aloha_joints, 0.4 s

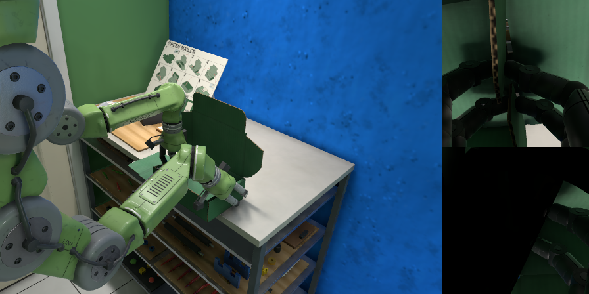R joints -12 -9 35 74 10 -68 -57, 629 -110 855, 68 2 -73, -1 100 2, 39, tips 18 -17 147, 18 37 147, -18 23 147, -18 -22 147. L joints -9 18 37 41 40 -118 -50, 594 113 844, 1 -1 -100, 16 99 0, 0, tips 18 -5 140, 18 -18 142, -18 -8 139, -18 6 138. Torso joints 739. Base. Camera -6 -597 1459, 66 57 -49, 68 -73 6
[-0.161, 0.307, 0.654, 0.721, 0.695, -2.054, -0.876, 0.00, 0.018, -0.005, 0.140, 0.018, -0.018, 0.142, -0.018, -0.008, 0.139, -0.018, 0.006, 0.138, -0.217, -0.158, 0.603, 1.300, 0.172, -1.185, -0.999, 0.31, 0.018, -0.017, 0.147, 0.018, 0.037, 0.147, -0.018, 0.023, 0.147, -0.018, -0.022, 0.147, 0.739, 0.000, 0.000, 0.000]

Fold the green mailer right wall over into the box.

[-0.161, 0.307, 0.647, 0.718, 0.690, -2.050, -0.880, 0.00, 0.018, -0.016, 0.132, 0.018, 0.000, 0.135, -0.018, 0.002, 0.134, -0.018, -0.003, 0.134, -0.216, -0.150, 0.602, 1.289, 0.171, -1.195, -1.000, 0.28, 0.018, -0.015, 0.146, 0.018, 0.036, 0.147, -0.018, 0.024, 0.147, -0.018, -0.014, 0.147, 0.739, 0.000, 0.000, 0.000]
